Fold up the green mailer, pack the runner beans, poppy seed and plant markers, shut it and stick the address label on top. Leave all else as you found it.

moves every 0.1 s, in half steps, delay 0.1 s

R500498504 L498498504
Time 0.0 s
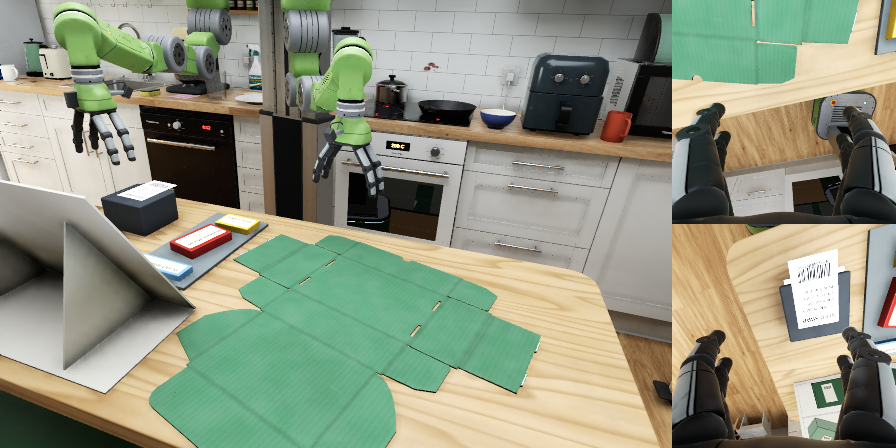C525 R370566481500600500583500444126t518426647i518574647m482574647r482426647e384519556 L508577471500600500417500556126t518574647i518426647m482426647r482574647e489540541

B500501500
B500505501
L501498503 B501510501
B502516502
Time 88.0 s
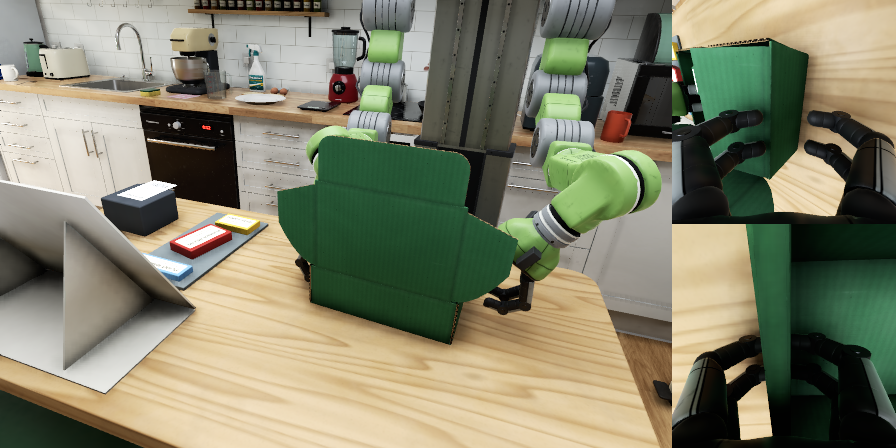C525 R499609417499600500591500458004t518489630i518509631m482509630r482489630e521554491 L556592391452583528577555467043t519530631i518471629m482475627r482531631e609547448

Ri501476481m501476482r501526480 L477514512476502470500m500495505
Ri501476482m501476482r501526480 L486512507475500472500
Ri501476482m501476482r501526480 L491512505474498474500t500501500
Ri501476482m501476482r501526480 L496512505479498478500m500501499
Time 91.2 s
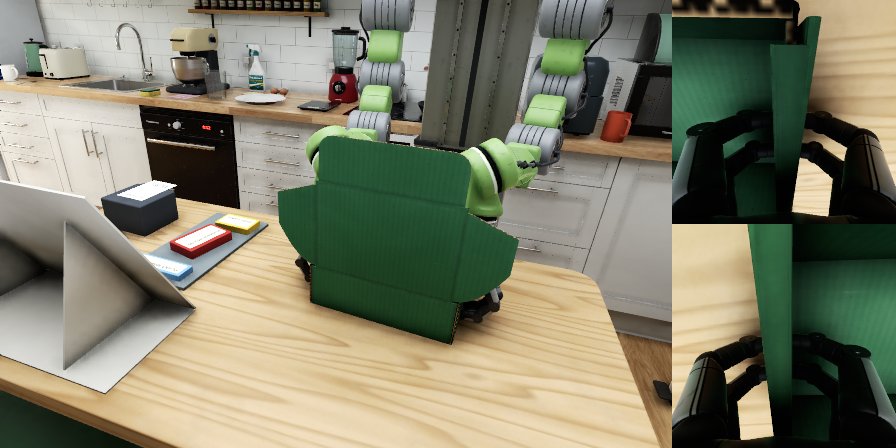C525 R499609416500600500591500458004t518489630i518509631m482509630r482489630e521554491 L553607392494599487591500458006t519511626i518489625m482490627r482511627e603553462

Ri501476481m501476482r501526479 Li500511494
Ri501476481m501476482r501526479
Ri501476481m501476482r501526479
Ri501476481m501476482r501526479 L502498501
Ri501476481m501476482r501526479
Ri501476481m501476482r501526479 L504498500
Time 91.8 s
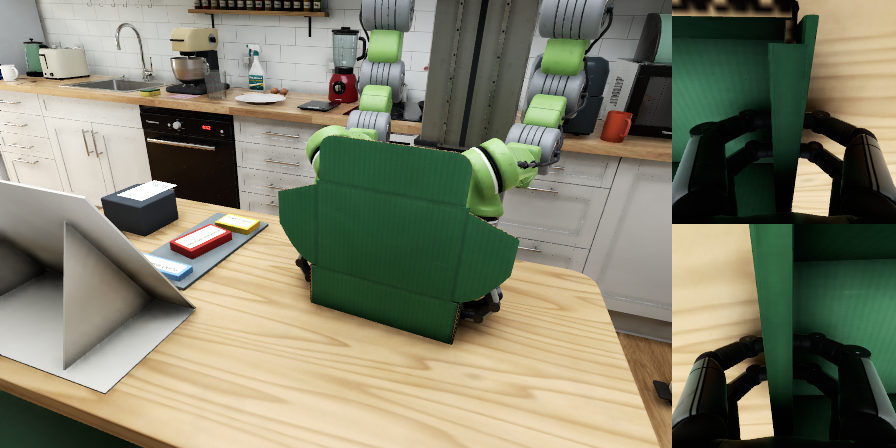C525 R499609416500600500591500458004t518489630i518509631m482510630r482489630e521553491 L554607392494599487591500458005t519511626i518489625m482490627r482511627e603553462

Ri501476481m501476482r501526479
Ri501476481m501476482r501526479 L504498500
Ri501476481m501476482r501526479
Ri501476481m501476482r501526479 Lm500518488r500481487
Ri501476481m501476482r501526479
Ri501476481m501476482r501526479
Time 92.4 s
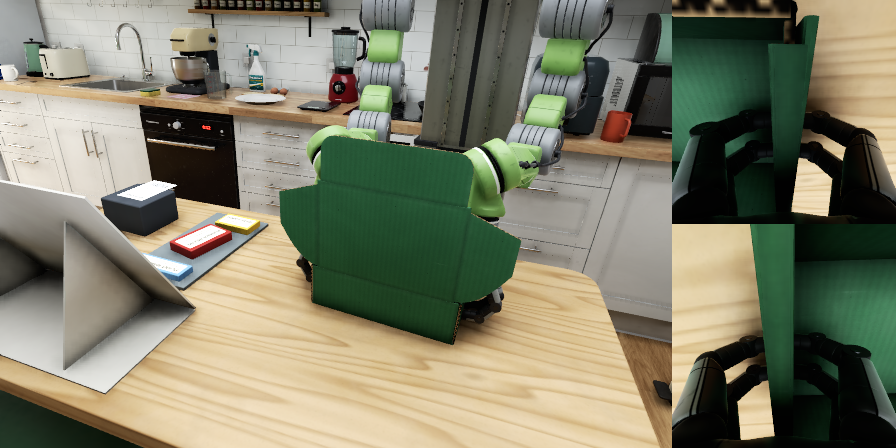C525 R499609416500600500591500458004t518490630i518509631m482510630r482489630e521553491 L554607392494599487591500458005t519511627i518489626m482490627r482511628e603553462

Ri501476481m501476482r501526479
Ri501476481m501476482r501526479
Ri501476481m501476482r501526479 Lt500495497i500509495m500514491r500485491
Ri501476481m501476482r501526479 Lt500498499i500503499m500505498r500494498
Ri501476481m501476482r501526479 Lt500501500i500499500m500500501r500500501
Ri501476481m501476482r501526479 Lm500499500r500501500
Ri501476481m501476482r501526479 Lt500502500i500498500m500498500r500502500
Ri501476481m501476482r501526479 Lt500503500i500498500m500498499r500503500
Ri501476481m501476482r501526479 Lt500504500i500496500m500496499r500504500
Ri501476481m501476482r501526479
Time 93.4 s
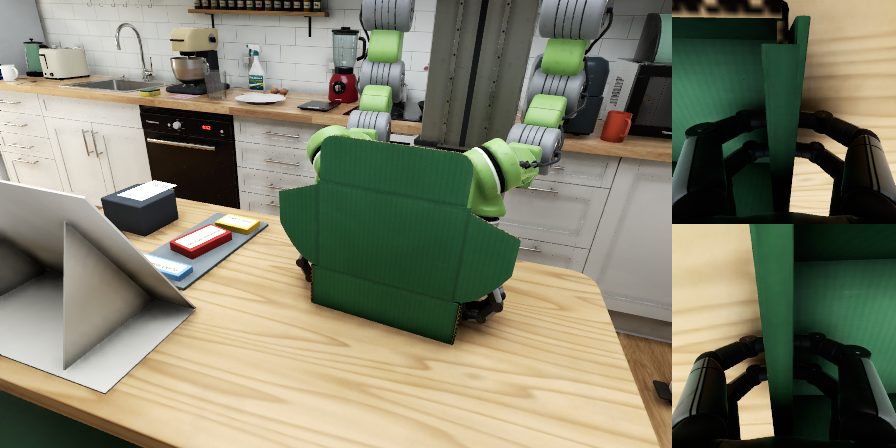C525 R499609416500600500591500458004t518490630i518509631m482510630r482489630e521553491 L554607391494599487591500458011t519514627i518486626m482487627r482513628e603553462

Ri501476481m501476482r501526479 Lm500497500
Ri501476481m501476482r501526479 Lt500502501i500499501m500498501r500502501
Ri501476481m501476482r501526479 Lt500503502i500499502m500498502r500503501
Ri501476481m501476482r501526479 Lt500503503i500498504m500498503r500503502
Ri501476481m501476482r501526479 L501496503498500499500i500498503m500498502r500503502
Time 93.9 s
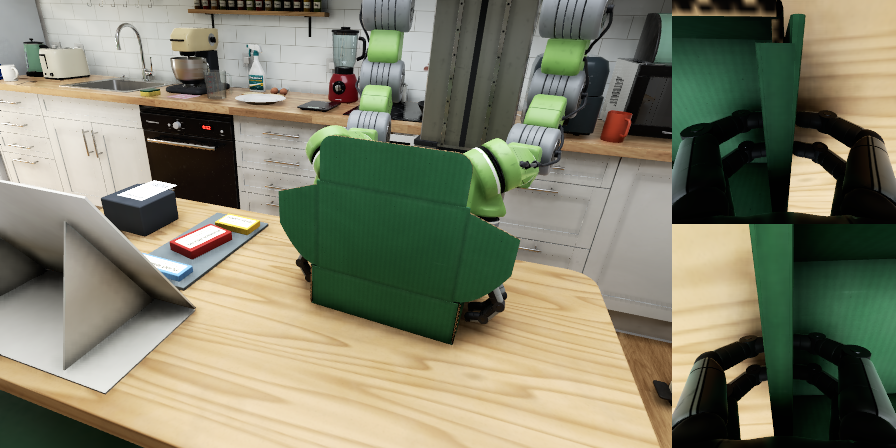C525 R499609416500600500591500458004t518489630i518509631m482510630r482489630e521553491 L554607391494599487591500457018t519517628i518483627m482483628r482517628e603553462

Ri501476481m501476482r501526479 L499484502486498503500i500498502
Ri501476482m501476483r501526479 L499472502473496508500t500501501m500499501
Ri501476482m501476483r501526479 L501466503465494511500
Ri501476482m501476483r501526479 L501466503463494510500
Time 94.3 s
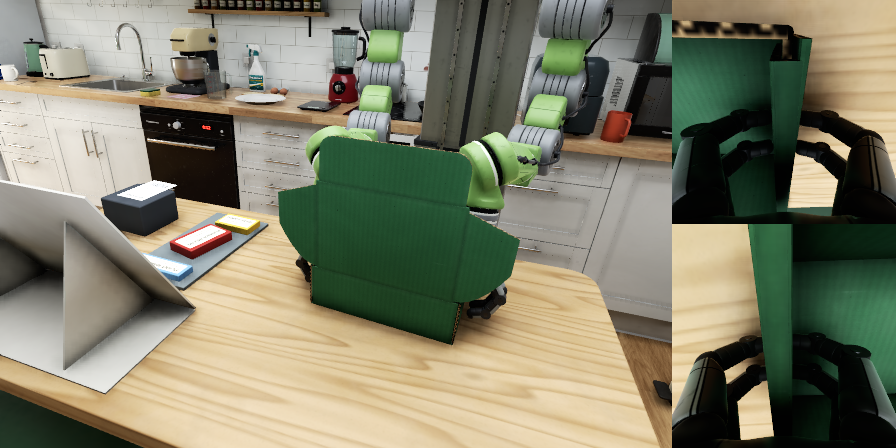C525 R499609416500600500591500458004t518489630i518509631m482510630r482489630e521553491 L554604391492597477591498459023t519520630i518481630m482481630r482519630e606555466

Ri501476481m501476482r501526478 L499470502464494513500
Ri501476481m501476482r501526478 L499472502466496514500
Ri501476481m501476482r501526478 L501474503467496516500
Ri501476481m501476482r501526478 L503474503466496518500
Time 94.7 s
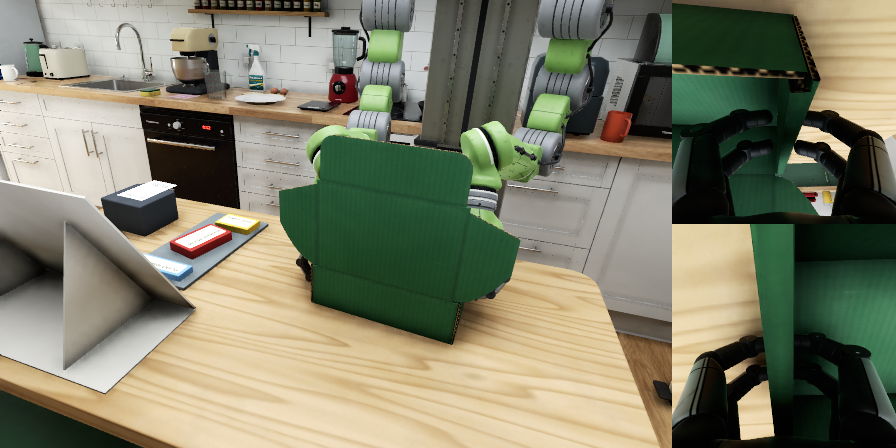C525 R499609416500600500591500458004t518490630i518509631m482510630r482489630e521553490 L554597390484586452593496464023t519520631i518480630m482481631r482519630e613559477

Ri501476481m501476482r501526478 L504474506466496518500
Ri501476481m501476482r501526478 L504476506469496517500
Ri501476481m501476482r501526478 L501484503480498511500
Ri501476481m501476482r501526478
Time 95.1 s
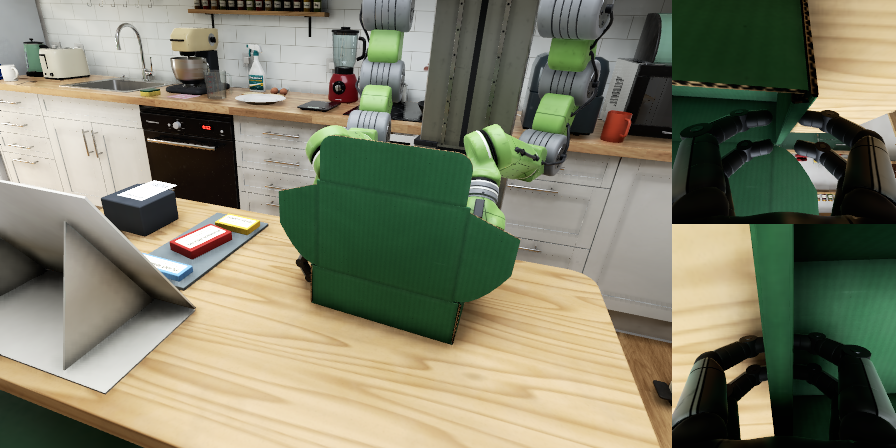C525 R499609416500600500591500458004t518490630i518509631m482510630r482489630e521553490 L554591391476570432594501467023t519520631i518480630m482481631r482519630e622562487

Ri501476481m501476482r501526478
Ri501476481m501476482r501526478
Ri501476481m501476482r501526478 L501500503t500496500i500502500m500503500r500497500
Ri501476481m501476482r501526478 L503500503t500494500i500504500m500505500r500495500
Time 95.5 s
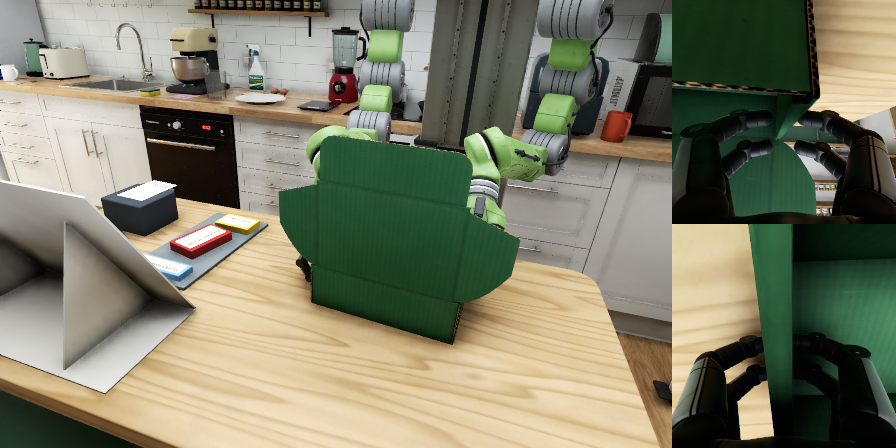C525 R499609416500600500591500458004t518489630i518509631m482510630r482489630e521553490 L554590390475567430594501467023t519520631i518480630m482481631r482519630e623562488

Ri501476481m501476482r501526478 Lm500505500
Ri501476481m501476482r501526478 L502500501t500497500i500504501m500505500r500495500
Ri501476481m501476482r501526478 Lt500497500i500504501m500505500r500495500
Ri501476481m501476482r501526478 Li500505500m500505500r500495500
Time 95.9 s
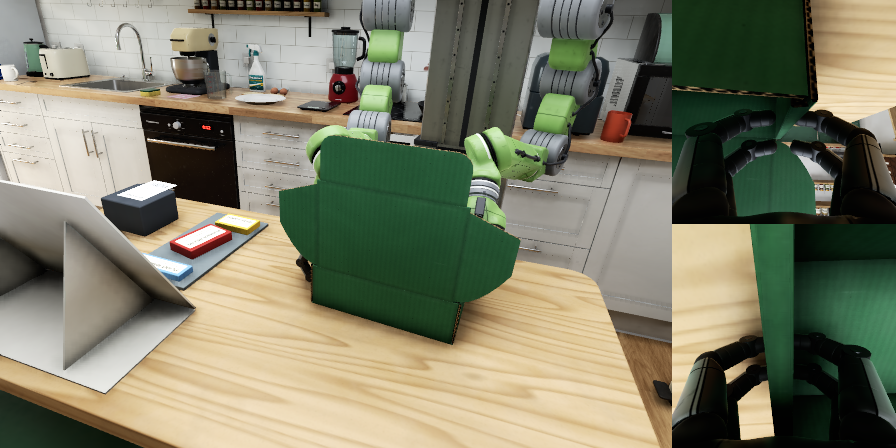C525 R499609416500600500591500458004t518490630i518509631m482510630r482489630e521553490 L554590390475567430594501467014t519514631i518484630m482486631r482514630e623562488

Ri501476481m501476482r501526478 Lt500497500i500505500m500505500r500495500
Ri501476481m501476482r501526478 Lt500496500i500501500m500505500r500495500
Ri501476481m501476482r501526478 Lm500505500r500495500
Ri501476481m501476482r501526478 Lt500500499i500502498m500501499r500499499
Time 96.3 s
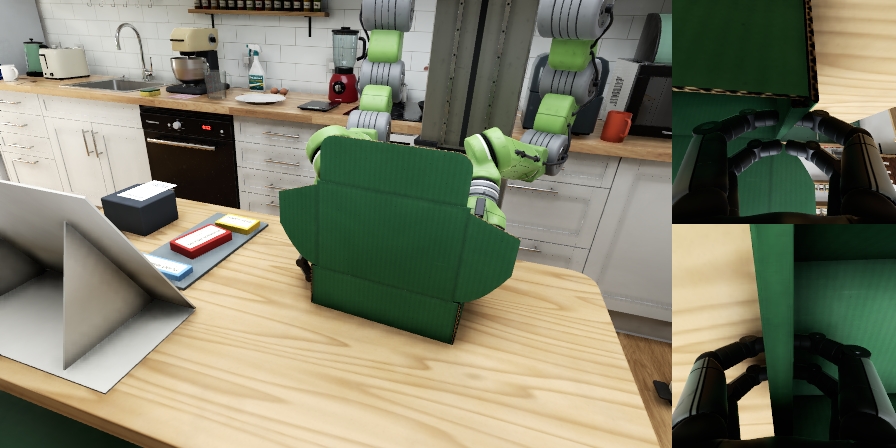C525 R499609416500600500591500458004t518490630i518509631m482510630r482489630e521553490 L554590390475567430594501467007t519511631i518488631m482492631r482508631e623562488

Ri501476481m501476482r501526478 L501502503t500495495i500513492m500509493r500491493
Ri501476481m501476482r501526478 L501510503t500488491i500522486m500518486r500482487
Ri501476481m501476482r501526478 L501520503t499484488i500526481m500523481r500478482
Ri501476481m501476482r501526478 L501528503m500522483r500479484
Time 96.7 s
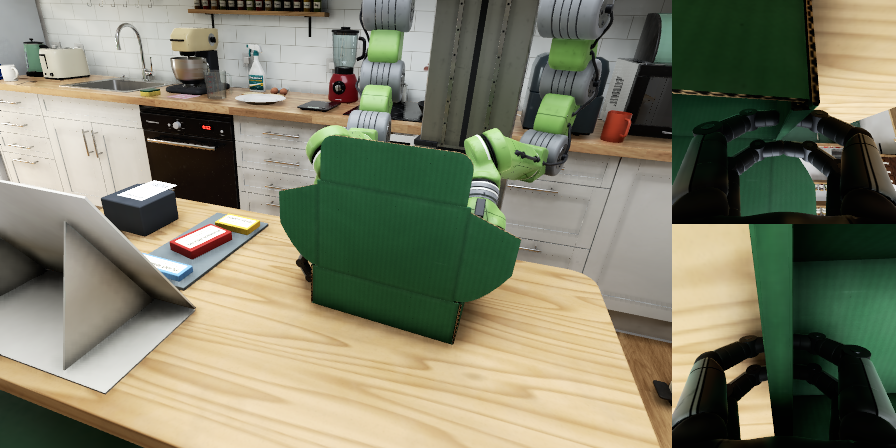C525 R499609416500600500591500458004t518490630i518509631m482510630r482489630e521553490 L554591390475567430594501467005t519510629i518489630m482495629r482505628e623562488

Ri501476481m501476482r501526478 L501538503t500484490i500526482r500478484
Ri501476481m501476482r501526478 L504542502
Ri501476481m501476482r501526478 L504544502t501484490
Ri501476481m501476482r501526478
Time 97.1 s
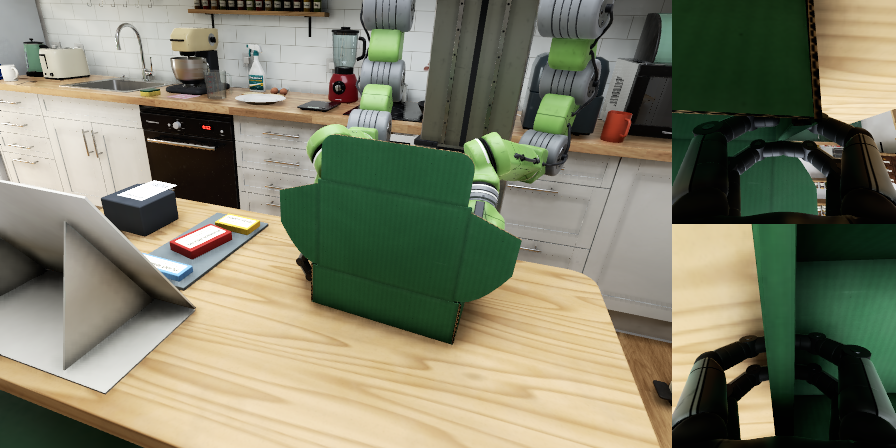C525 R499608417500600499591500458004t518490630i518509631m482510630r482489630e521553490 L554592390474565429594501466005t518510629i518489629m482495629r482505628e623563488

Ri501476481m501476482r501526478
Ri501476481m501476482r501526478 L504542502
Ri501476481m501476482r501526478
Ri501476481m501476482r501526478
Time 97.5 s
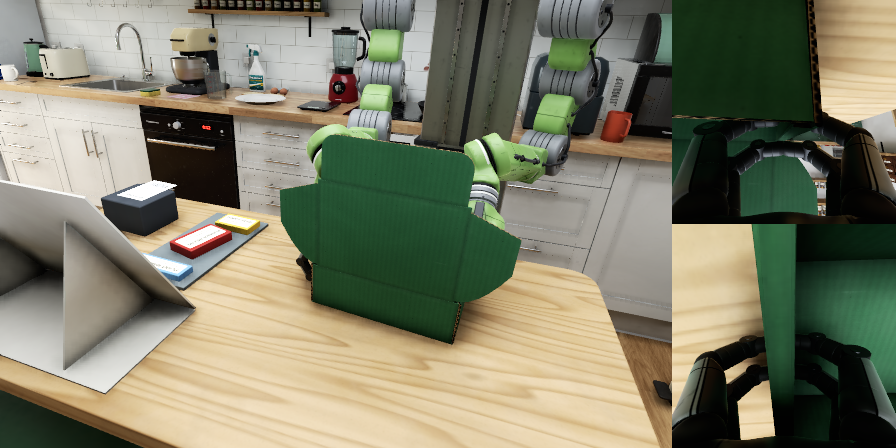C525 R499608417500600499591500458004t518490630i518509631m482510630r482489630e521553490 L554592390474565429594501466005t519510629i518489629m482495628r482505628e623563488

Ri501476481m501476482r501526478 Lt500485490i500524485m500520485r500480486
Ri501476481m501476482r501526478 Lt500489493i500519490m500515490r500485490
Ri501476481m501476482r501526478 L504544502t500491496i500515494m500512494r500489494
Ri501476481m501476482r501526478 Lt500493497i500512495m500509495r500491496
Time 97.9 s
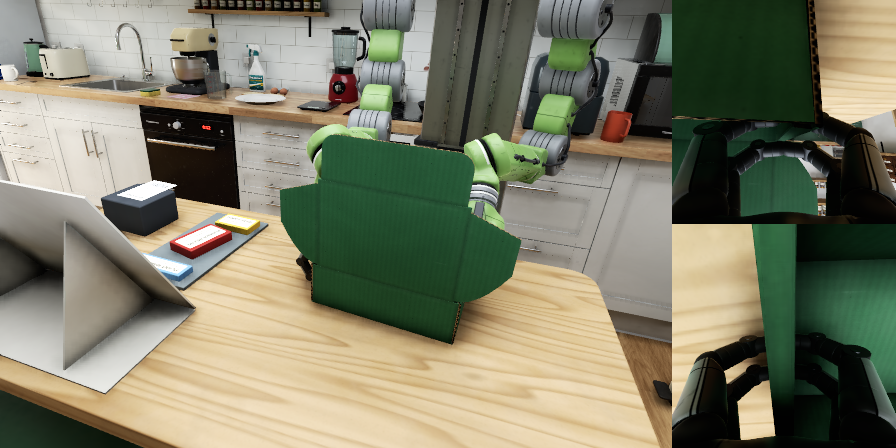C525 R499608417500600499591500458004t518490630i518509631m482510630r482489630e521553490 L553592390474565429594501466005t518510629i518489628m482495628r482505628e623563488

Ri501476481m501476482r501526478 L506544502t500494498i500510497m500507497r500493497
Ri501476481m501476482r501526478 Lt500495499i500509498m500505498r500495499
Ri501476481m501476482r501526478 Lt500496499i500507498m500504499r500496499
Ri501476481m501476482r501526478 L505534504i500507498
Ri501476481m501476482r501526478 L505522504t500497499i500506498m500503500r500497500
Ri501476481m501476482r501526478 L505512504
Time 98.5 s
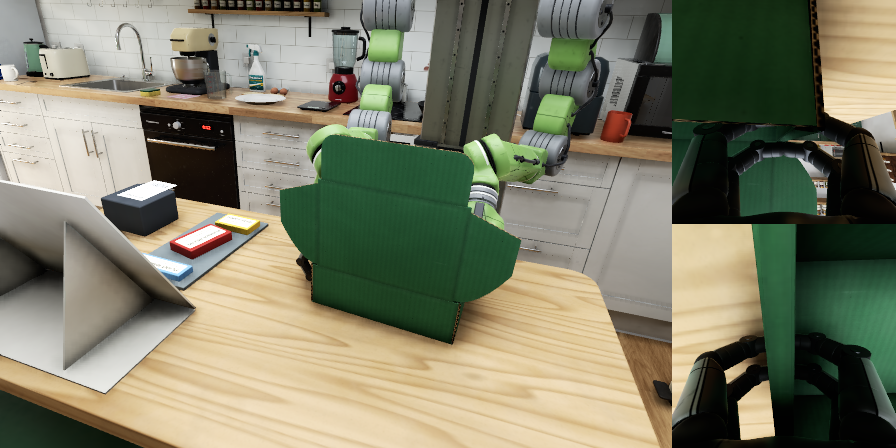C525 R499608417500600500591500458004t518490630i518509631m482510630r482489630e521553490 L553592390474565429594502466005t518511629i518489629m482495628r482506627e623563488

Ri501476481m501476482r501526478 L505504504t500497499i500506498m500503500r500498500
Ri501476481m501476482r501526478 L503504503r500498500
Ri501476481m501476482r501526478 Lr500498500
Ri501476481m501476482r501526478
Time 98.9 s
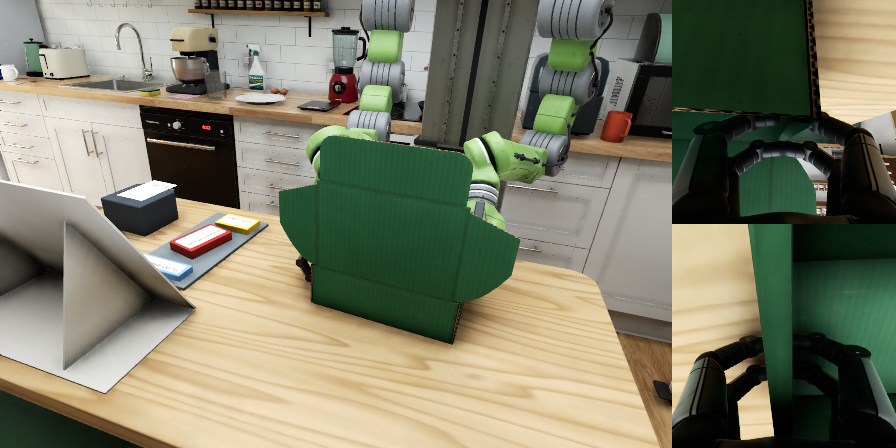C525 R499609416500600500591500458004t518489630i518509631m482510630r482489630e521553490 L554592390475567430594501467006t518511630i518489630m482494629r482506628e623563488

Ri501476481m501476482r501526478 Lm500502500
Ri501476481m501476482r501526478 B500499501
Ri501476481m501476482r501526478 B499491505
Ri501476481m501476482r501526478 B499478511
Ri501476481m501476482r501526478 Li500506497 B498464518
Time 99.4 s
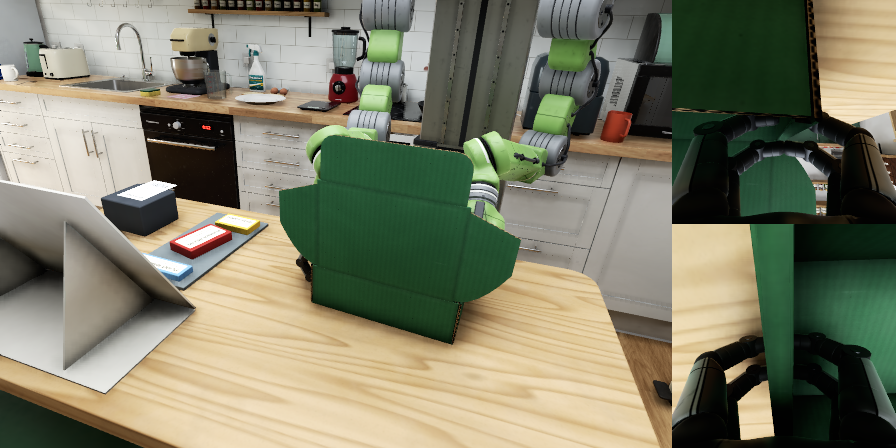C525 R499608416500600500591500459004t518490630i518509631m482510630r482489630e520553491 L554592390475566430595502468006t518511630i518489631m482494629r482507629e622563489

Ri501476481m501476482r501526478 L492504509 B497455523
Ri501476481m501476482r501526478 B497452524
Ri501476481m501476482r501526478 B498457522
Ri501476481m501476482r501526478 B498468517
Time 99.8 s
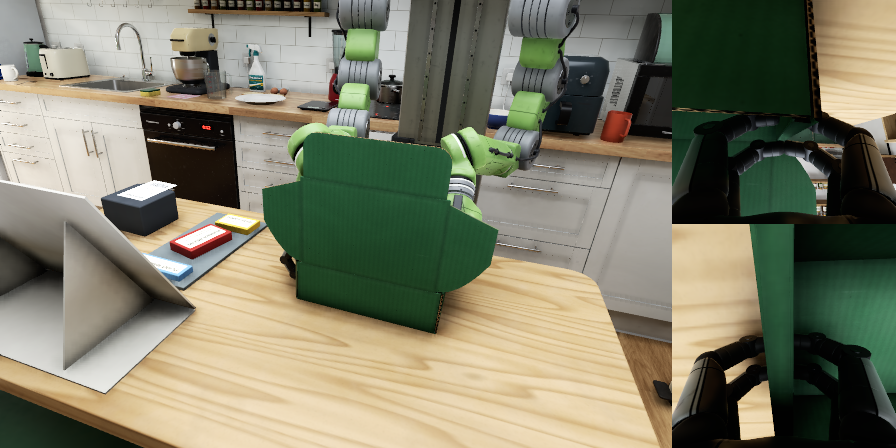C525 R490609420500600500593500464004t518490630i518509631m482510630r482489630e506553495 L546592398480567428596501474006t518511630i518489631m482495629r482507629e609563500

Ri501476481m501476482r501526478 B499483509
Ri501476481m501476482r501526478
Ri501476481m501476482r501526478
Ri501476481m501476482r501526478
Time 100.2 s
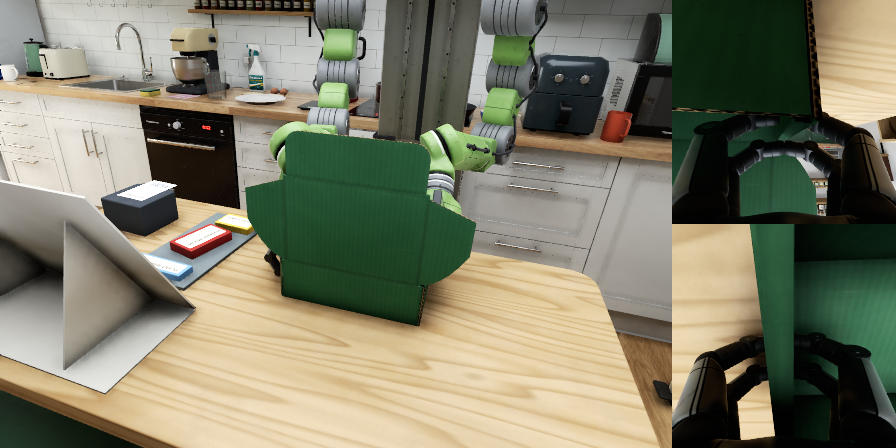C525 R484609422500600500595500468004t518489630i518509631m482510630r482489630e499553497 L541592401482567428597501477006t518511630i518489631m482494629r482507629e602563506

Ri501476481m501476482r501526478
Ri501476482m501476483r501526479
Ri501476481m501476482r501526478
Ri501476481m501476482r501526478
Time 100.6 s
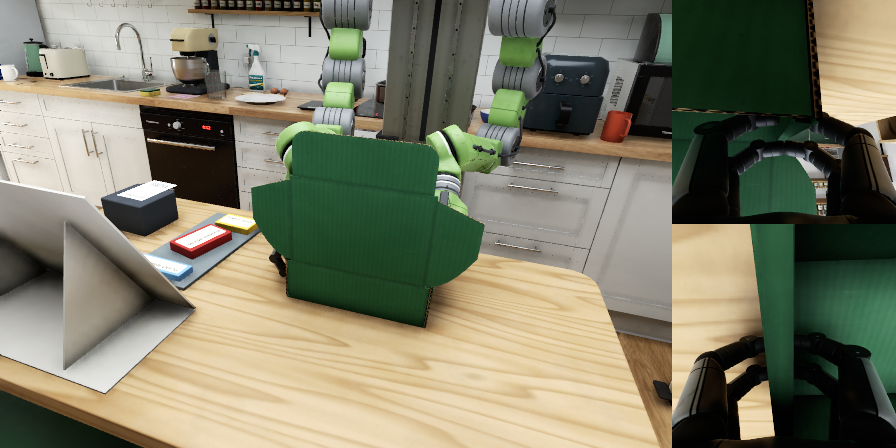C525 R486608421500600500595500468004t518490630i518509631m482510630r482489630e499553497 L543592401482567428597501477006t518511630i518489631m482494629r482507629e602563505

Ri501476481m501476482r501526478
Ri501476481m501476482r501526478
Rt500514491i501477483m501477484r501525480 L502500501500500500500
Rt500507496i501488493m501488494r501514492 L503498503t500499500i500503499m500501500r500499500
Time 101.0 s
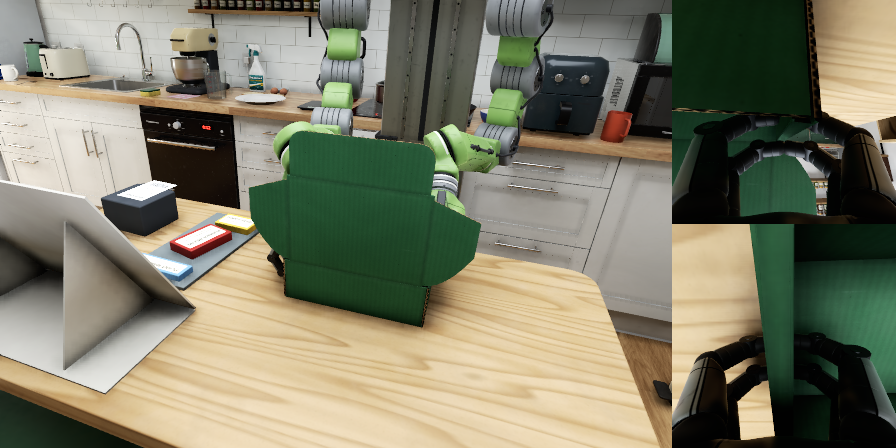C525 R485608421500600500595500468004t518490630i518509631m482510630r482489630e499553497 L542592401482567428597501477006t518511630i518489631m482494629r482507629e602563505

Rt500499500i500499500m500499500r500501500 L503496508t500501500i500501500m500501500r500500501
Ri500501500m500501500r500499500 L503494508i500499500m500499500r500501500
R501498503t500498500i500502500m500501500r500498500 L502492505t500502499i500499499m500498499r500502499
R501472503t500498499i500502499m500501499r500498499 L501492503t500503500i500498499m500498499r500502499
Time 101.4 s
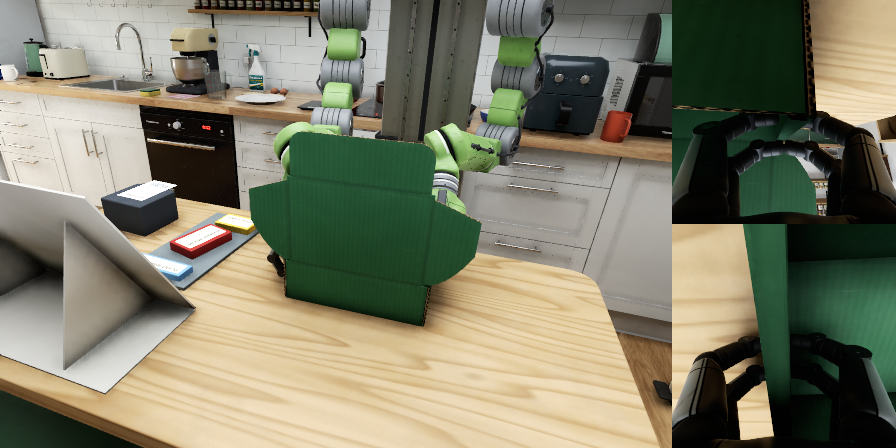C525 R485609421500600500595500468007t518488630i518510631m482511631r482489631e499553497 L543592402482567428597501477008t518512630i518487632m482494630r482508630e602562506

R501430503t500497499i500503499m500503499r500497499 L501492503t500504500i500497499m500497500r500504500
R498404504t500492500i500509499m500510499r500492500 Lt500508501i500492500m500488501r500511501
R493398506t500491501i500511500m500512500r500490501 L499494502t500508500i500491500m500486501r500513501
R476408516m500508501 L500486500508500497500t500506501m500489501
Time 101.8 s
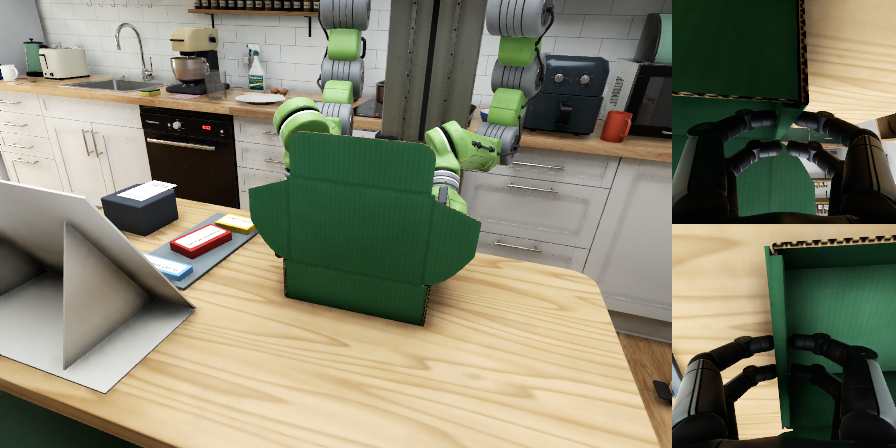C525 R485596421500600499595500468015t518483630i518515630m482515630r482484630e499550496 L543591402482567428597501477017t518517630i518483631m482489629r482513630e603562506

R452424531503502499500r500496500 L499472497521500492500t500503500i500497500m500494501
R454452530 L503464497531502489500
R478480516 L511464496532504488500
Re499482502 L520466494530510487500e479488467
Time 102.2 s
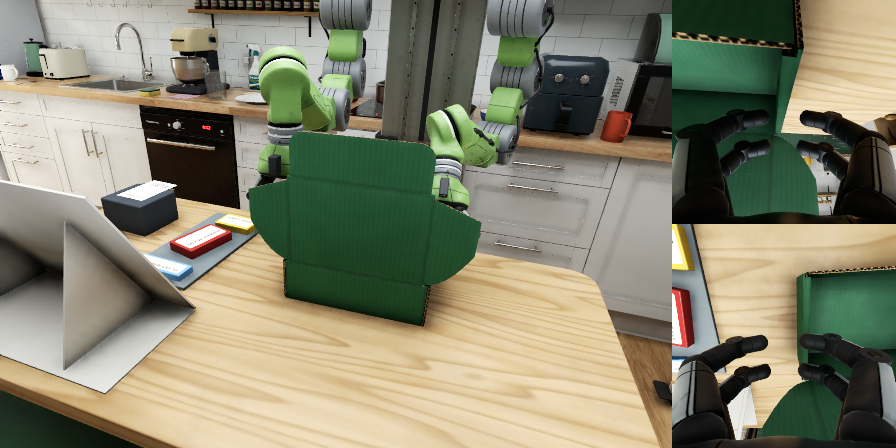C525 R478580426500600499594500467030t518477631i518523631m482523631r482477631e496542497 L543586402485576437597499476030t518523631i518477631m482478630r482522630e598560500

L531470489527516488500
L539472486528520486500
L540474487528520486500
L540474489525520487500
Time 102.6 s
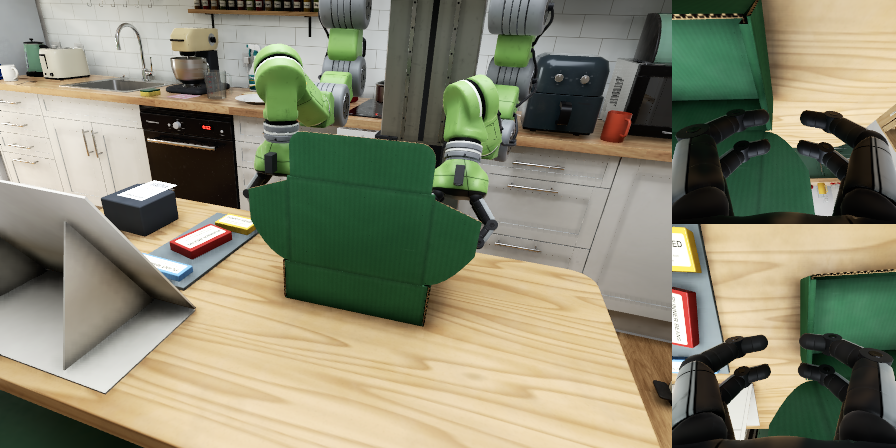C525 R477579427500600500594500467031t518477631i518523631m482523631r482477631e496540498 L549580400487589456594496465030t518523631i518477631m482477631r482523630e592555489

L537472490525520487500
L538472488525520487500
L540474489523520486500
L529480493517514490500
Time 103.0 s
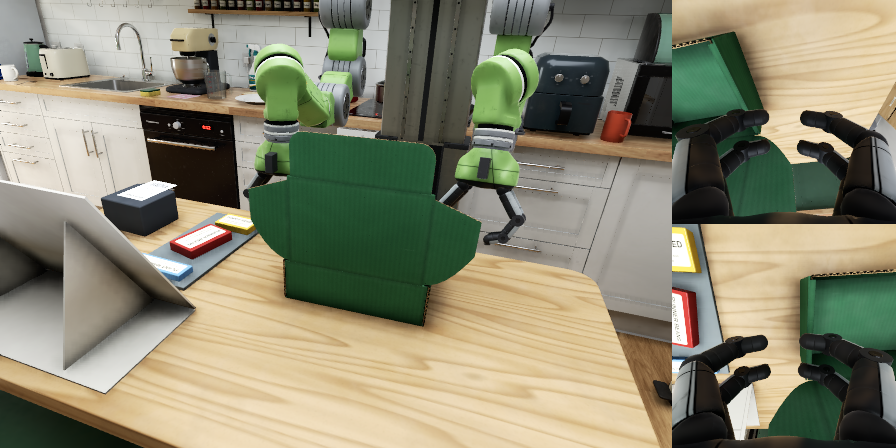C525 R477579427500600500594500467031t518477631i518523631m482523631r482477631e496540498 L558574397491596475586495450030t518523631i518477631m482477631r482523630e590546478

L512490498509506495500
hold
hold
L501498503
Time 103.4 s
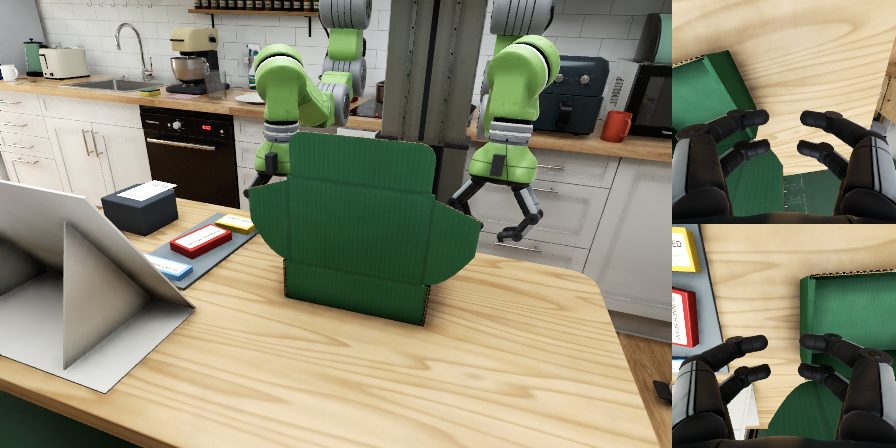C525 R477579427500600500594500467031t518477631i518523631m482523631r482477631e496540498 L562572396494598484583496444030t518523631i518477631m482477631r482523630e589540474

hold
Lt500502503i500497503m500497503r500503503
Lt500512511i500486512m500485512r500514512
Lt500527516i500467517m500467517r500533517
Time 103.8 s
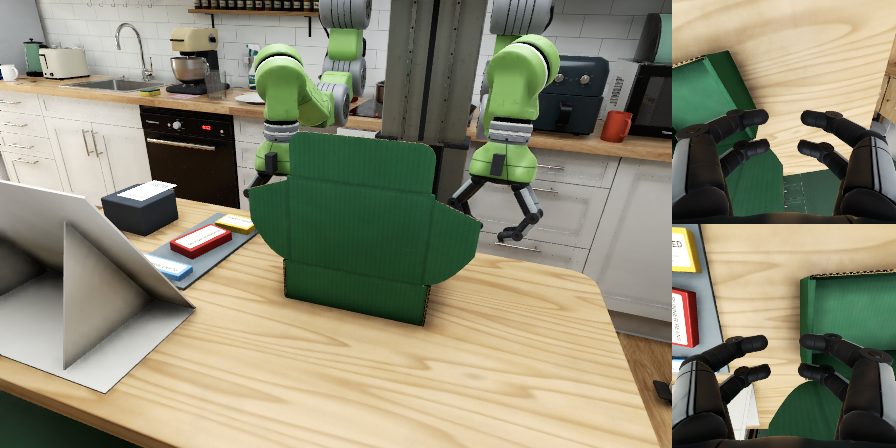C525 R477579427500600500594500467031t518477631i518523631m482523631r482477631e496540498 L562572396494598484583496444034t518525633i518475633m482475633r482525632e589540474

Lt500543512i500459512m500459512r500541512
Lt500533505i500466503m500466503r500534504
Lt500521499i500481499m500481499r500520499
Li500492498
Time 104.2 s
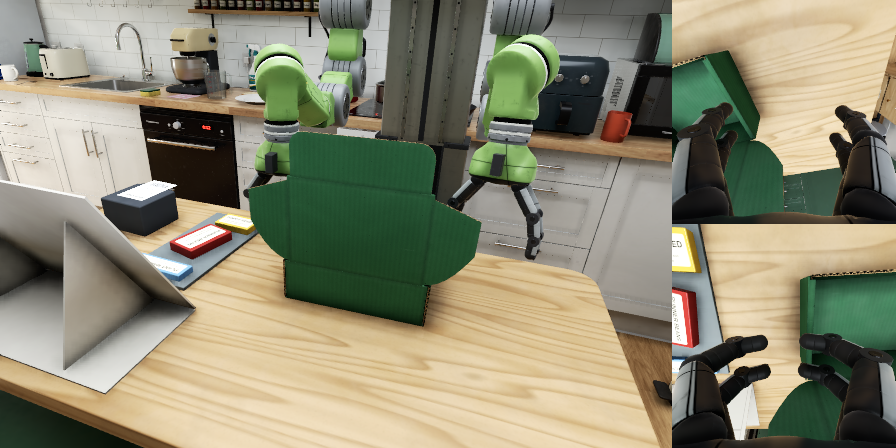C525 R477579427500600500594500467031t518477631i518523631m482523631r482477631e496540498 L562572396494598484583496444122t518568648i518431648m482431648r482570648e589540474

hold
hold
Rt501498503i500502503m500503503r500498503
Rt501487511i500514511m500514511r500486511
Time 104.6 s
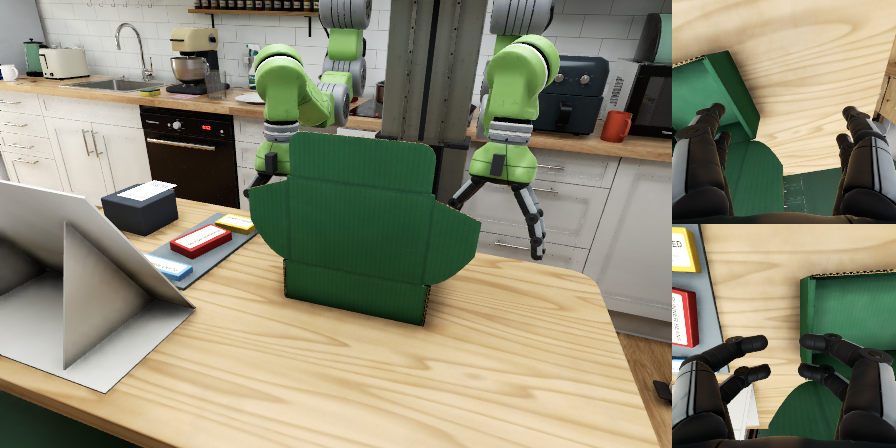C525 R477579427500600500594500467031t518477631i518523631m482523631r482477631e496540498 L562572396494598484583496444126t518574647i518426646m482426647r482575647e589540474

Rt500470516i500532516m500533516r500467516
Rt500460512i500541512m500541512r500459512
Rt500469505i500534504m500534504r500466504
Rt500480499i500520499m500519499r500480499
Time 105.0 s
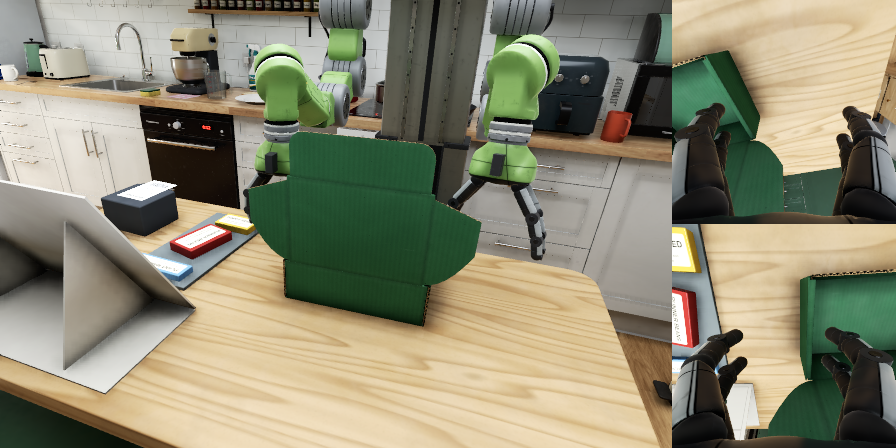C525 R477579427500600500594500467106t518439648i518561648m482562648r482439648e496540498 L562572396494598484583496444126t518574647i518426646m482426647r482575647e589540474

Rr500492499
hold
Rt500500499i500499500r500501500 Li500501500r500499500
R489498506500510500500t500510500i500493500m500494500r500507500 L510490498498508499500t500494500i500507500m500506500r500493500
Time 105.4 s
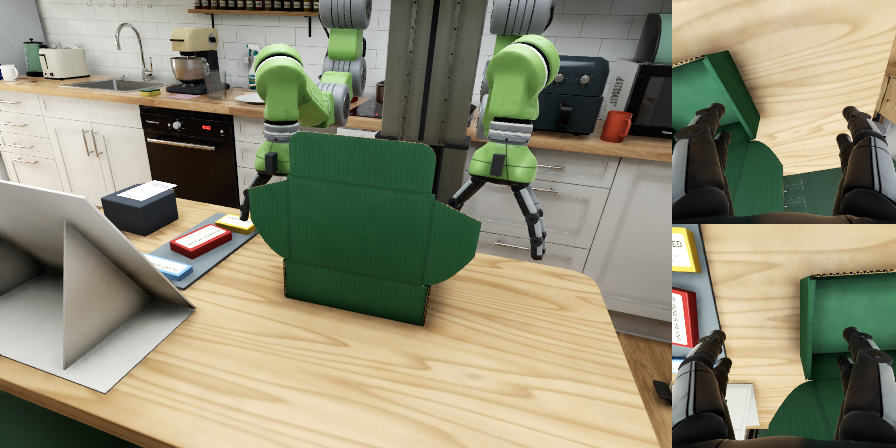C525 R477579427500600500594500467126t519426647i518574646m482574647r482426646e496540498 L562572396494598484583496444126t518574647i518426646m482426647r482575647e589540474

R468498514500524500500t500513500i500488500m500488500r500512500 L526476490497522497500t500488500i500512500m500512500r500488500
R457500518500532500500t500511500i500488500m500489500r500512500 L539466486496532494500t500489499i500512500r500489499
R454500519500536500500t500507500i500489500m500490500r500511500 L540464487496534494500t500492499i500512500m500510499r500489499
R454500521500536500500t500505500i500489500m500489500r500511500 L539464486496534494500t500494500i500512500m500510499r500489500
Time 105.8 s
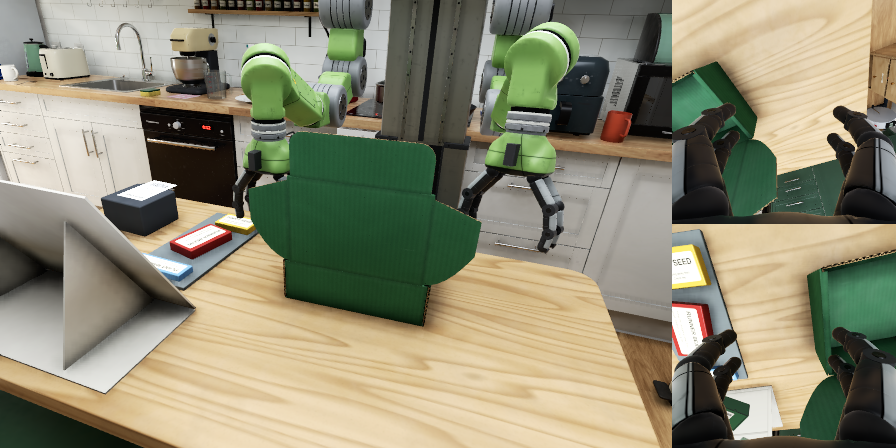C525 R470580429500600500586500450105t519440647i518561647m482562647r482439647e494540499 L568567394494598483571492430106t518562647i518439647m482438647r482561647e590537473

R452500521499534502500t500504500i500488500m500489500r500511500 L539464484496534494500t500495500i500512500m500511499r500487500
R454500519499534502500t500505500i500489500m500490500r500511500 L539464484493532495500t500494500i500512500m500512500r500487500
R455500518500536500500t500507500i500488500m500489500r500511500 L539464484493532495500t500493500i500512500m500513500r500488500
R454500519500536500500t500508500i500489500m500489500r500511500 L529474489498524495500t500492500i500512500m500513500r500488500
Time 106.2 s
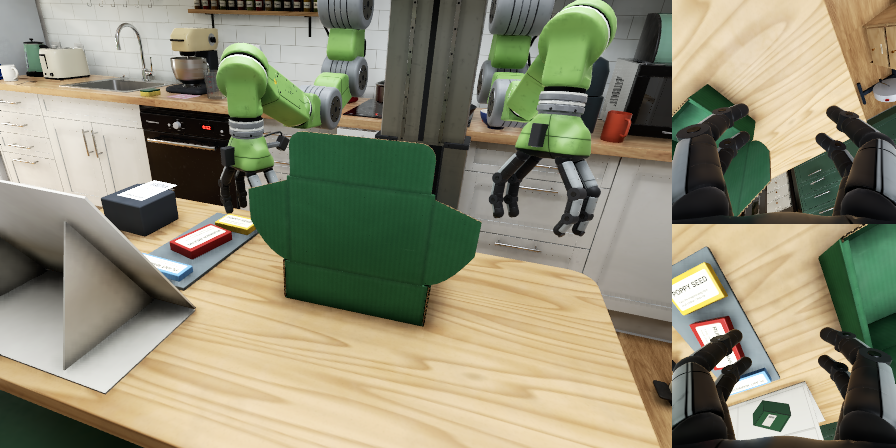C525 R460580433500600500570500428084t519447647i518547647m482549647r482453647e491542500 L576559390493598481551487415084t518554647i518454647m482452646r482546646e593532471

R454500519502534501500t500508500i500495500m500491500r500505500 L512488497499510497500t500491500i500512500m500512500r500488500
R454500515500534500500t500508500i500497500m500495500r500504500 Lt500491500i500512500m500512500r500488500
R456500511500534500500t500508500i500498500 Lt500491500i500512500m500512500r500488500
R456500505500536500500t500501500i500491499m500492499r500509499 Lt500490500i500512500m500512500r500488500
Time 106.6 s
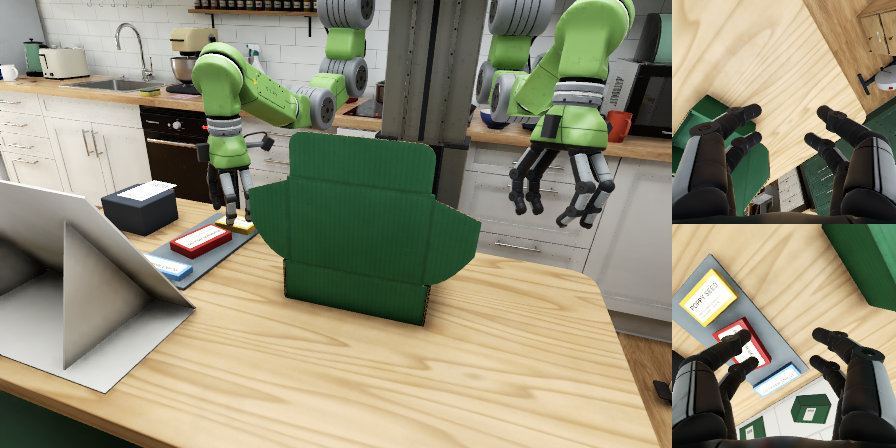C525 R449580437500600500548500412066t519457647i518539647m482539647r482460647e486542500 L579557388493598480544485411058t518543647i518469647m482467647r482532647e594529469

R456498496499536502500t500512498i500477495m500477495r500523495 Lt500488500i500505500m500511500r500490500
R455498487499534502500t500503499i500497499m500497499r500503499 Lt500488500i500505500m500505500r500495500
R458500482500534500500t500501500i500509501m500508501r500492501 Lt500488500i500504500m500504500r500497500
R459500480500536500500 Lt500499500r500497500
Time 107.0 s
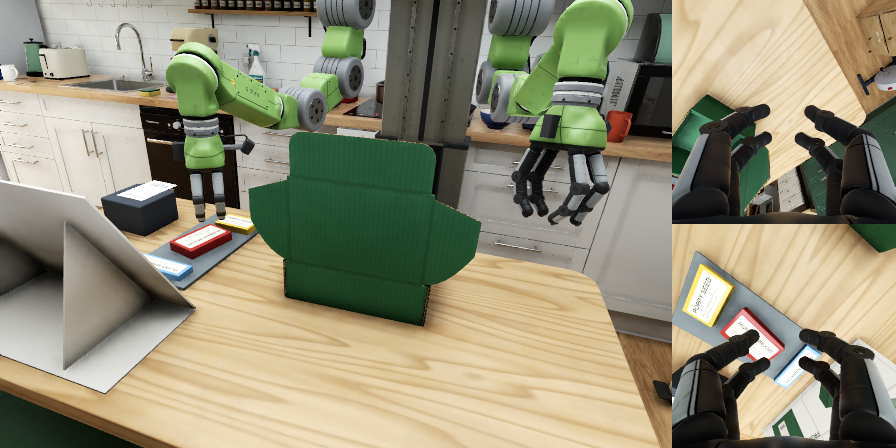C525 R439580435500600500523500403047t518465646i518528645m482528645r482472645e481542497 L579557388493598480544485411035t518528647i518477647m482478647r482521647e594529469

R457498479499536502500i500507501 Lt500492497i500515495m500515495r500485495
R459498480499534502500t500499500 Lt500497500i500501500m500501500r500499500
R459498480499534502500 Lt500496501i500497501r500504501
R457498479497534501500 Lt500501501i500496502m500497502r500504502
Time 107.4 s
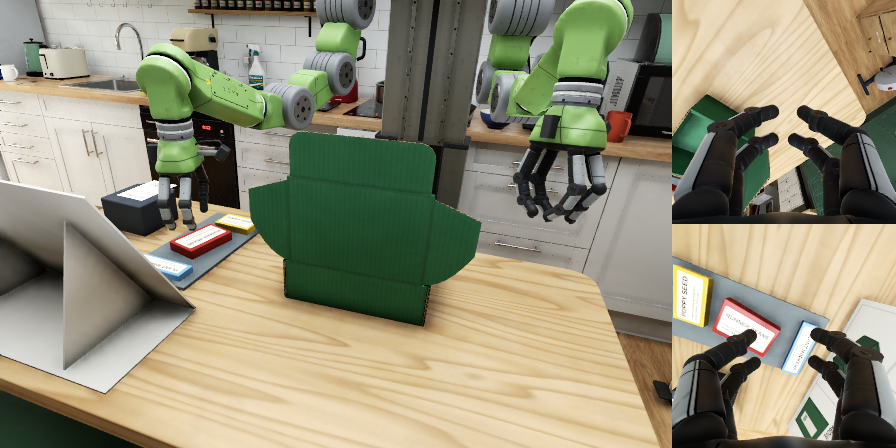C525 R430581430501600501496501400059t518462647i518538646m482537647r482463646e474540490 L579557388493598480544485411021t518522646i518485645m482485645r482515645e594529469

R458498477497536501500 Lt500498500i500497501m500497501r500503501
R459498478499536502500
R459498478499534502500
R470498485497524501500 Lr500501500
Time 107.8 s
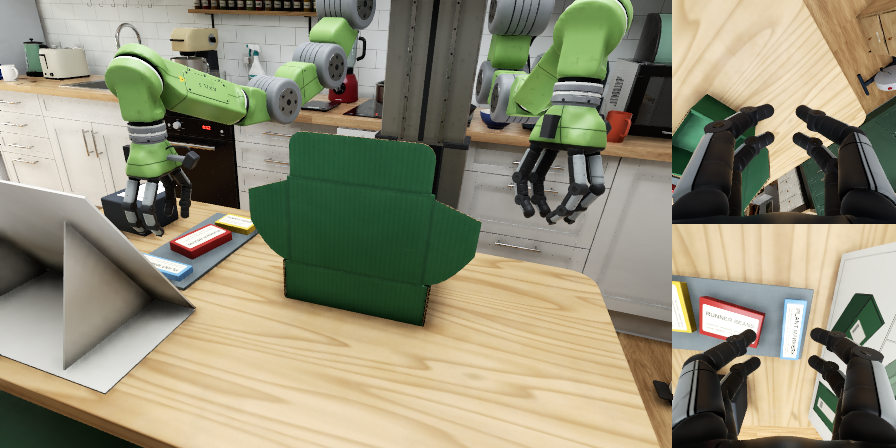C525 R420581424501600501469501405060t518462646i518538646m482537647r482463646e467535484 L579557388493598480544485411023t518520646i518481647m482481647r482519647e594529470

R489498495497510501500
R501498503499502502500
hold
hold
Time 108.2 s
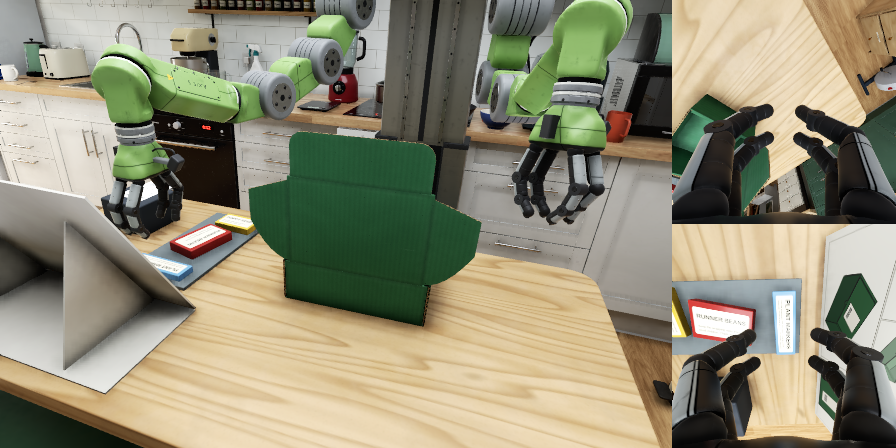C525 R417581423501600501461501408060t518462646i518538646m482537647r482463646e464532482 L579557388493598480544485411023t518520646i518480647m482480647r482520647e594529470

hold
hold
hold
R504498502
hold
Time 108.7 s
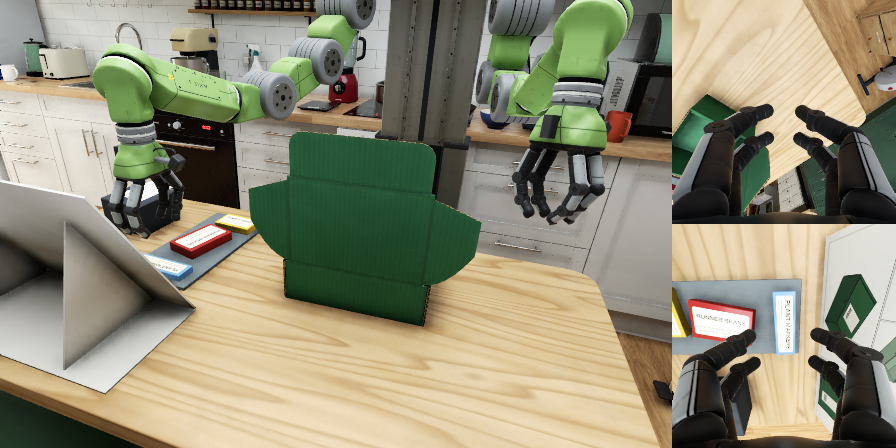C525 R417581423500600500461501408060t518462646i518538646m482537647r482463646e464533483 L579557388493598480544485411023t518520646i518480647m482480647r482520647e594529470

hold
R501504503
R501534503
R501566503
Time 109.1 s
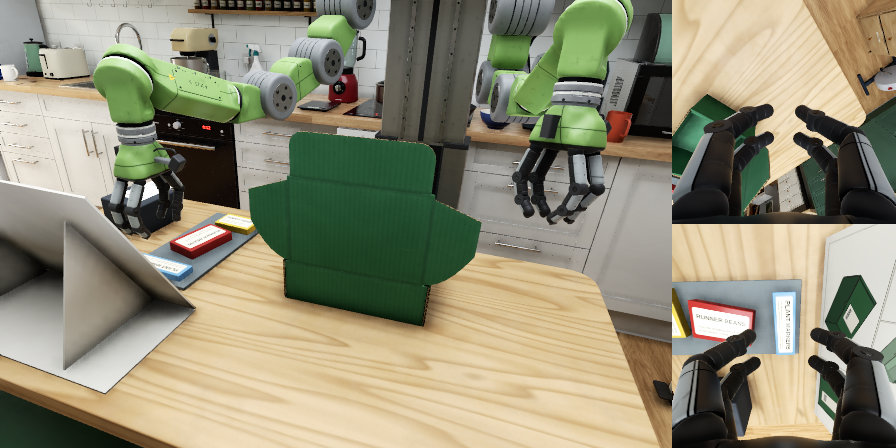C525 R417581423500600500461501408060t518462646i518538646m482537647r482463646e464533483 L579557388493598480544485411023t518520646i518480647m482480647r482520647e594529470

R502578501
R502574501
R501560503
R502542501
